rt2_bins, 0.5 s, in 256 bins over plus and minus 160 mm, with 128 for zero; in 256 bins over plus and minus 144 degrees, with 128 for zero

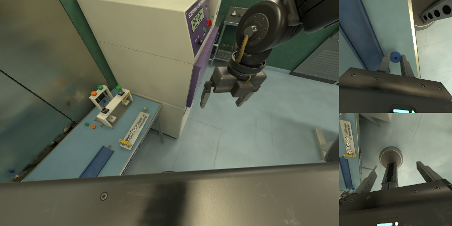R 339 -184 1337, 0 0 -100, 0 -100 0, 110. L -28 473 940, 4 -6 -100, -82 -57 0, 28. Camera 120 -3 1625, 55 -3 -83, -6 -100 0

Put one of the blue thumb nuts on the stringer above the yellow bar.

0 128 128 128 128 128 128 0 221 85 149 128 128 141 254
